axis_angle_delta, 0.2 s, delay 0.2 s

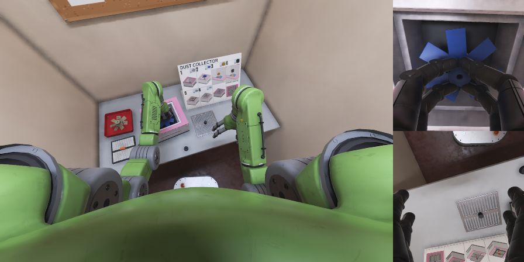R 347 -175 1032, 0 0 -100, 0 100 0, 126, tips 18 -74 147, 18 74 147, -18 74 147, -18 -74 147. L 525 182 892, 0 0 -100, -37 93 0, 0, tips 20 7 144, 18 -8 145, -18 -8 144, -18 12 145. Base. Camera 92 -3 1621, 41 -2 -91, -5 -100 0

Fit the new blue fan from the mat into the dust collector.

right position: 0.0 0.0 0.0; rotation: -0.35 -0.94 0.06 0.1
left position: 0.0 0.1 -0.4; rotation: 0.10 -0.99 0.03 0.1; thumb: -0.2 -1.3 -0.7; index: 0.0 2.3 -1.2; middle: 0.0 2.2 -1.2; ring: 0.0 -2.4 -1.3
